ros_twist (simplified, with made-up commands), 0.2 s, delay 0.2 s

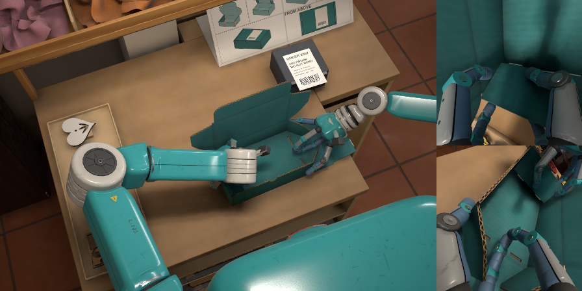R 416 -119 33, -4 85 -53, 100 4 -1, 126, tips 0 -66 122, 5 0 123, 0 80 119, -3 0 123. L 437 77 52, 48 4 -88, -57 -75 -35, 64, tips 0 39 123, 39 0 123, 0 -39 123, -39 0 123. Base. Camera -56 225 1168, 43 -13 -89, -33 -94 -2

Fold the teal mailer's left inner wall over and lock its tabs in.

right_twist: {linear: {x: 0.000, y: 0.000, z: 0.000}, angular: {x: 0.00, y: 0.00, z: 0.00}}
right_gripper: {position: 0.117}
right_thumb: {thumb_x: 0.000, thumb_y: 0.000, thumb_z: 0.000}
right_index: {index_x: 0.000, index_y: 0.000, index_z: 0.000}
right_middle: {middle_x: 0.000, middle_y: 0.000, middle_z: 0.000}
right_ring: {ring_x: 0.000, ring_y: 0.000, ring_z: 0.000}
left_twist: {linear: {x: 0.000, y: 0.000, z: 0.000}, angular: {x: 0.01, y: -0.03, z: -0.01}}
left_gripper: {position: 0.064}
left_thumb: {thumb_x: 0.000, thumb_y: 0.000, thumb_z: 0.000}
left_index: {index_x: 0.000, index_y: 0.000, index_z: 0.000}
left_middle: {middle_x: 0.000, middle_y: 0.000, middle_z: 0.000}
left_ring: {ring_x: 0.000, ring_y: 0.000, ring_z: 0.000}
cmd_vel: {linear: {x: 0.000, y: 0.000}, angular: {z: 0.00}}
